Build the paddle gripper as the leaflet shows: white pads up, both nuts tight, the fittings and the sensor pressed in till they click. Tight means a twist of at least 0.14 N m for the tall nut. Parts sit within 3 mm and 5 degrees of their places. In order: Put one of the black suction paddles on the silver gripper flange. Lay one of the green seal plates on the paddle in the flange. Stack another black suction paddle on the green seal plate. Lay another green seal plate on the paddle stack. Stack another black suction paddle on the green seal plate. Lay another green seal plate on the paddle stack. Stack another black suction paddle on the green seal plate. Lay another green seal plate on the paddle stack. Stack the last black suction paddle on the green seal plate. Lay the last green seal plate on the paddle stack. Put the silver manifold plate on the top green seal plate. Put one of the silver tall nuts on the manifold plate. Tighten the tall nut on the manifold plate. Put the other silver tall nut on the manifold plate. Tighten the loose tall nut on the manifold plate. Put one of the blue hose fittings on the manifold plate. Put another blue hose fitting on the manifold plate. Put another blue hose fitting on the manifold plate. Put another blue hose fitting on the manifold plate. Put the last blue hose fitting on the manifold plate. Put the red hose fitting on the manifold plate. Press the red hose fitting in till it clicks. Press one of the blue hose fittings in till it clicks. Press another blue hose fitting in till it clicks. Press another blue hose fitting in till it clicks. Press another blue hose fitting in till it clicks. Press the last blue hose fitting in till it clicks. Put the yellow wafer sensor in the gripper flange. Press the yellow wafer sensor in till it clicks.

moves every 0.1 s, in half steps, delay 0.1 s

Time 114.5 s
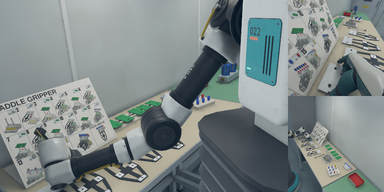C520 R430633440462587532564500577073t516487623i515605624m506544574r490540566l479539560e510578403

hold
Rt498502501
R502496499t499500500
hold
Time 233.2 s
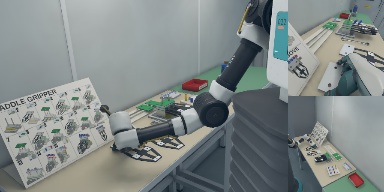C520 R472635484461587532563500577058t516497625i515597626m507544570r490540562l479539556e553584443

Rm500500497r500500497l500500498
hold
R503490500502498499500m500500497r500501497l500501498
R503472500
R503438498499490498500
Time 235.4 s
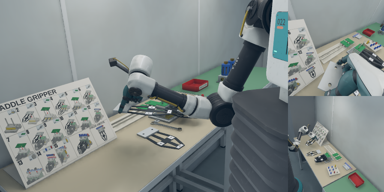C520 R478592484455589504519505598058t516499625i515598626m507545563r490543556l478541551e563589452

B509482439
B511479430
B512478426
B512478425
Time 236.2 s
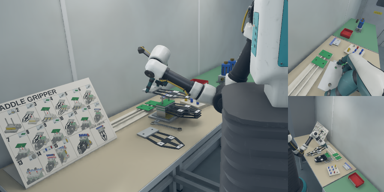C520 R509592540460589520555505584058t516499625i515598626m507545563r490543556l478541551e577589479

B505490466
B503495480
hold
hold
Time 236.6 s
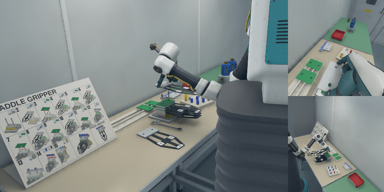C520 R522592554462589524563505577058t516499625i515598626m507545563r490543556l478541551e583589485

hold
hold
hold
R505514504500502500500
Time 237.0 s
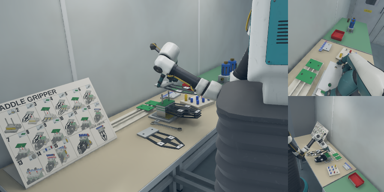C520 R522592553462589525563505577058t516499625i515598626m507545563r490543556l478541551e583589485

R509528505
R510536503500502500500
R507530500
R503518498
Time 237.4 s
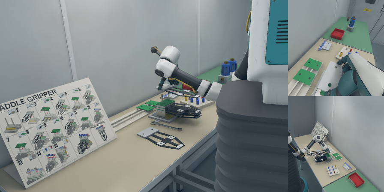C520 R523597554463589525564505577058t516499625i515598626m507545563r490543556l478541551e586589485

R500506497
hold
Rt500531499
hold
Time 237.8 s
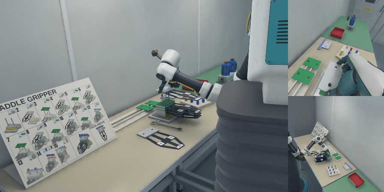C520 R524600554463589525564505577058t516499625i515598626m507545563r490543556l478541551e587590484

R499496496
R498498494499500498500
R498502494
R499504496
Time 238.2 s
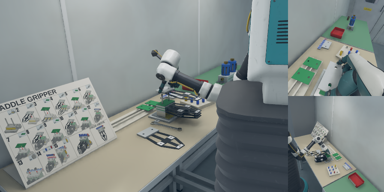C520 R523600554463589525564505577058t515499625i515598626m507545563r490543556l478541551e587590484

R502506496
R502506496
R500508497
R500506497
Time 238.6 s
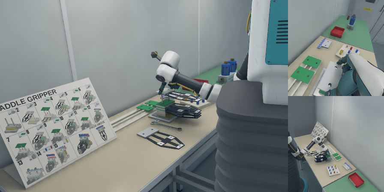C520 R523602554463590524564505577058t515499625i515598626m507545563r490543556l478541551e587590483

R500506497
R502506496
R503508498
R503508498
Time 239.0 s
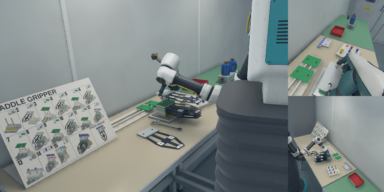C520 R523604553463590524564505577058t515499625i515598626m507545563r490543556l478541551e588590483

R502508499
R500508497
R500506497
hold
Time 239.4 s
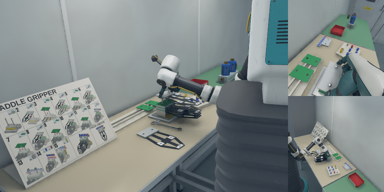C520 R523606553463590524564505577058t516498625i515598626m507545563r490543556l478541551e588591482

hold
hold
R498516497501500492500
R496534498500500487500
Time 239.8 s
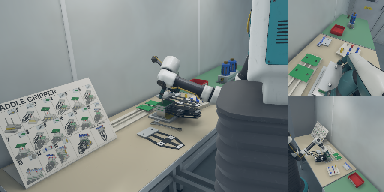C520 R523607553463590524564505577058t516498625i515598626m507545563r490543556l478541551e589591482

R496542498500500487500
R499532498
R500516497
hold
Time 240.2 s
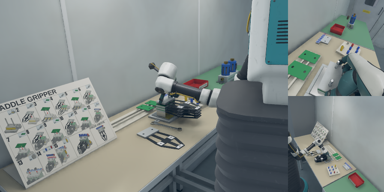C520 R523614554470592525564501577058t515499625i515598626m507545563r490543556l478541551e587591481

hold
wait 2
Rt501516501i501486502
R500496497t500499500i500499500
R500494497t500498500i500502500
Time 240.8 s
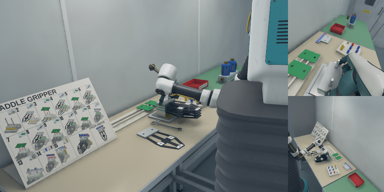C520 R523615553470592525564501577058t515498625i515598626m507545563r490543556l478541551e587591480

R499488498t500496500i500503499
R499470498t500492499i500504499m500499503r500499502l500499501
R499448498502498499500t500492498i500505498m500499507r500497503l500498505
R497424502500492500500m500498507r500498506
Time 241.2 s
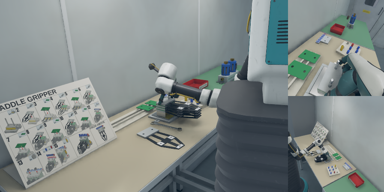C520 R523613553470592525564501577064t515493624i515600626m507545563r490543556l478541551e587591481

R489416509499484498500m500500506r500499504
R475440524496462498500i500504499m500500505l501500502
R460474536494440495500r500500502l501500502
R456506544494428495500
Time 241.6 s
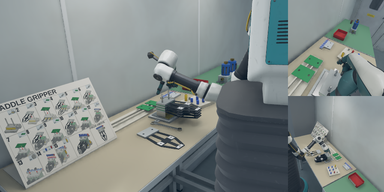C520 R521600555468592520555501584070t515488623i515601625m507543572r490541561l478539556e584589486

R456520544495426496500r500500502l500500502
R456530544496424498500r500500502l500500502
R455534543497424500500r500500502
R456538541498424504500r500500502
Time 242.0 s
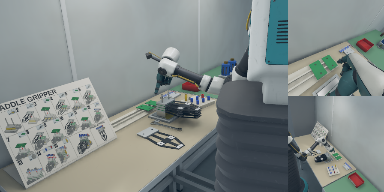C520 R512603564466594499509504600071t515487623i515604624m507543574r490541564l478539558e590585499

R456542541498424507500
R459542539496428508500
R461542538497432510500
R467542533500440510500
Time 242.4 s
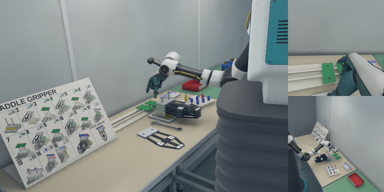C520 R503612571469593480459506591071t515487623i515604624m507543574r490540566l478539559e592579510

R472544529501448512500
R479544521501458512500
R484540515502468509500
R490536507502480506500
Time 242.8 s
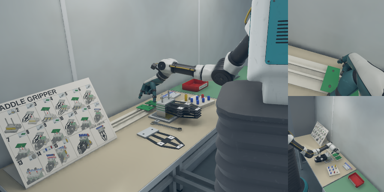C520 R497621577473591469429502570071t515487623i515604624m507543574r490540566l478539559e584572517

R496530501501490504500
R500518497
hold
hold
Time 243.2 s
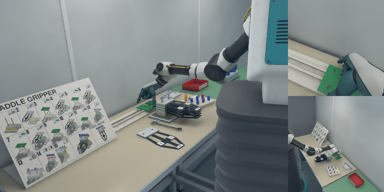C520 R496627578473590467422500563071t515487623i515604624m507543574r490540566l478539559e578568518

hold
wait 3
R502502496503500500500
R502510493
R502518493
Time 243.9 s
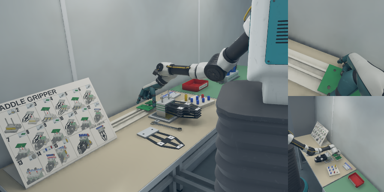C520 R496628578473591467422499563071t515487623i515604624m507543574r490540566l478539559e578568518

R501518494
R500514497
R500506497
hold
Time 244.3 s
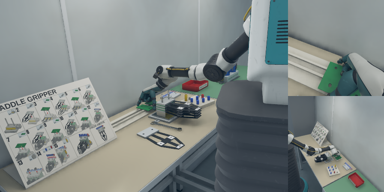C520 R496632578473591468422499563071t515487623i515604624m507543574r490540566l478539559e577568518

hold
hold
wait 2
R504496495
hold
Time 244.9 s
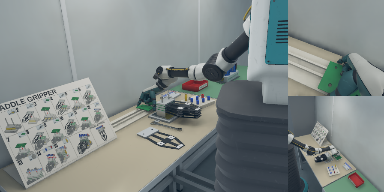C520 R496632578473591468422499563071t515487623i515604624m507543574r490540566l478539559e576568518

hold
hold
Rt500502501i500499500
Rt500511502i500495501
Ri500495501
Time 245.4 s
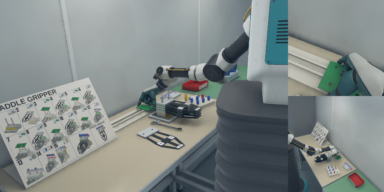C520 R496632577473591468422499563069t515488623i515602625m507543574r490540566l478539559e577568518

Ri500497500
Rt499503501i500501500
Rt500509502i500495501m500500498r500500498l500500499
Rt500514503i500490502m500500497r500500497l501500497
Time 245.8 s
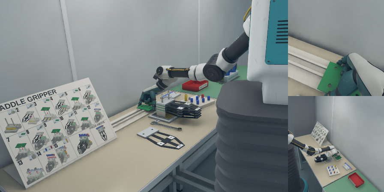C520 R496632577473591468422499563062t515494624i515598626m507543574r490540566l478539559e577568518

Ri500488502m500500497
Rt500512501i500487502m500500497r500500497
Rm500500497r500500497l501500498
Ri500488502m500500497l500500498
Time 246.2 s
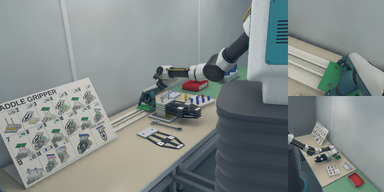C520 R496632577473591468422499563059t515496625i515597626m507543570r490540562l479539556e577568518

Rt500513502m500500497r500500497l500500498
R500490497m500500497l500500498
R503476498500502500500
R508458501502506499500m500500497r500501498l500501498
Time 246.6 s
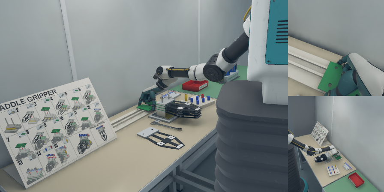C520 R496632577473591468422499563059t515496625i515597626m507544566r490540559l479539553e577568518

R522444506502518496500
R534438512504532492500
R548440516503544490500t501512501m500501499r499501499l500501499
R555444516503554490500
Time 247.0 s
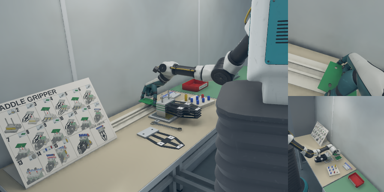C520 R500622580472592474433500574059t515496625i515597626m507544563r490541557l479540552e585572517

R563450517504562492500
R567452519505570494500r500501499l500501499
R573454519505574496500
R576456520503576498500
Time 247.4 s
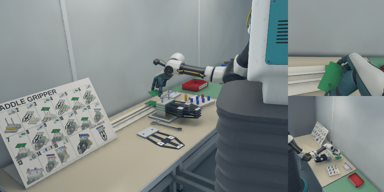C520 R512613584468594489469501595060t515496624i515597626m507544563r490542556l478542551e597576515

R579456520503578500500
R577458521502580503500
R576460520502580506500
R576462520503578510500
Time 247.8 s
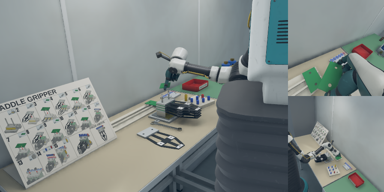C520 R527605590466594509521499598060t515496624i515597626m507544563r490542556l478542550e603577515

R577462519503578513500
R576464517502576516500
R571466516502570516500
R558472513501560514500
